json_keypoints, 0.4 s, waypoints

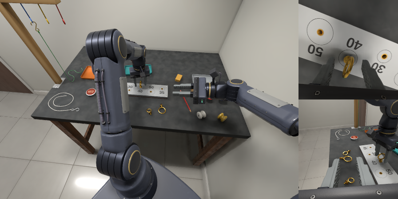R 412 217 215, -43 87 -25, 89 45 4, 30. L 458 481 52, 0 0 -100, -77 64 0, 50. Camera 31 51 650, 48 40 -78, 64 -77 0
{"right": {"points": [463.6, 112.3, 244.8, 390.3, 205.5, 213.8, 434.6, 227.8, 215.8]}, "left": {"points": [457.5, 481.3, 172.5, 430.8, 503.5, 52.4, 484.8, 458.8, 52.6]}}

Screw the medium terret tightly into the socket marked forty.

{"right": {"points": [463.5, 112.2, 244.8, 390.1, 205.4, 213.8, 434.5, 227.7, 215.9]}, "left": {"points": [458.0, 480.4, 172.3, 423.6, 470.7, 52.5, 490.9, 490.7, 52.2]}}
